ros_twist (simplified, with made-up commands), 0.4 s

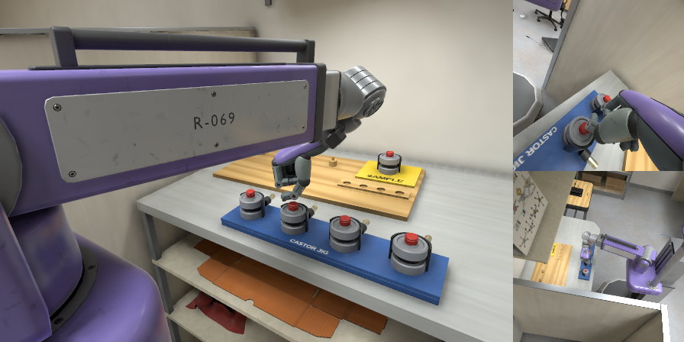R 501 -30 79, 0 0 -100, -15 99 0, 0, tips 32 58 109, 18 33 77, 5 29 74, -8 26 69, -19 29 65. Base. Camera 28 -292 365, 75 54 -39, 57 -82 -7

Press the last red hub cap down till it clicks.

twist: {linear: {x: -0.002, y: 0.080, z: 0.011}, angular: {x: 0.00, y: 0.00, z: 0.25}}
gripper: {position: 0.000}
thumb: {thumb_x: 0.007, thumb_y: 0.015, thumb_z: -0.016}
index: {index_x: 0.000, index_y: 0.000, index_z: 0.000}
middle: {middle_x: 0.000, middle_y: 0.000, middle_z: 0.000}
ring: {ring_x: 0.000, ring_y: 0.000, ring_z: 0.000}
little: {little_x: 0.000, little_y: 0.000, little_z: 0.000}
cmd_vel: {linear: {x: 0.000, y: 0.000}, angular: {z: 0.000}}
